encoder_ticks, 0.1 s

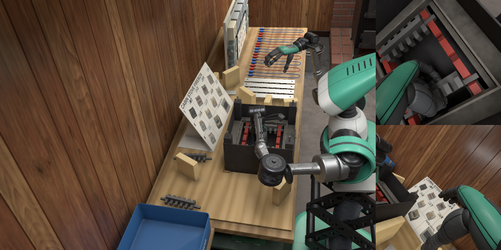R joints 25 48 53 124 99 -97 -8, 362 -362 314, 47 33 -82, 68 46 57, 96, tips 15 -12 123, 21 106 124, 4 106 125, -13 107 122, -28 104 102. L joints 106 27 -88 106 102 -86 -10, 390 17 99, -5 49 -87, 0 87 49, 27, tips 15 -28 124, 22 -71 125, 5 -71 124, -12 -73 121, -28 -70 110. Torso joints 225. Base. Camera 258 1339 1360, 26 -73 -63, -96 -25 -11
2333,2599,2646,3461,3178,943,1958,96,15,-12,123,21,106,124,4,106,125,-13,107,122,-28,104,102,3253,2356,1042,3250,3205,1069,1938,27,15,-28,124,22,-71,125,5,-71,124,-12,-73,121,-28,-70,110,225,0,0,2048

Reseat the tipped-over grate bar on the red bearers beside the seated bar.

2333,2598,2647,3460,3178,942,1957,96,15,-12,123,21,106,124,4,106,125,-13,107,122,-28,104,102,3250,2360,1046,3252,3205,1074,1935,13,19,-62,109,21,-52,119,5,-62,122,-12,-67,120,-28,-68,109,225,0,0,2048
